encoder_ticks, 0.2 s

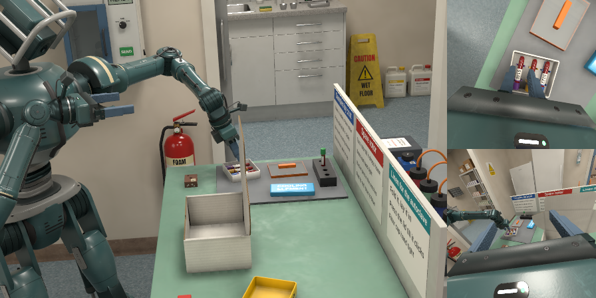R joints 51 24 -34 138 -126 60 22, 377 37 1271, 42 90 -7, 90 -43 -2, 110. L joints 67 93 -82 118 62 -75 86, 366 496 963, 20 31 -93, 82 -57 -1, 26. Torso joints 451. Base. Camera 1522 -929 1716, -60 71 -37, 78 63 -7
2624,2320,1666,3613,609,2728,2303,110,2816,3108,1116,3388,2756,1196,3025,26,451,0,0,2048

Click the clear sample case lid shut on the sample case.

2624,2320,1666,3613,609,2728,2303,110,2839,3080,1154,3317,2792,1177,2921,29,451,0,0,2048
